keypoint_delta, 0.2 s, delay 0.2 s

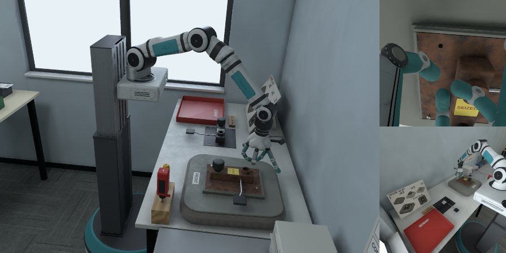R 333 795 1246, -5 100 4, -83 -2 -56, 20, tips 0 -18 133, 109 -35 132, 10 15 133, -11 15 133, -112 -36 130. Base. Camera 948, 2 45 89, 100 -5 0

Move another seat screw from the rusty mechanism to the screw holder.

R501518405509500489490498510t500499500i504499496m500500500r500500500l499500500 B500500500
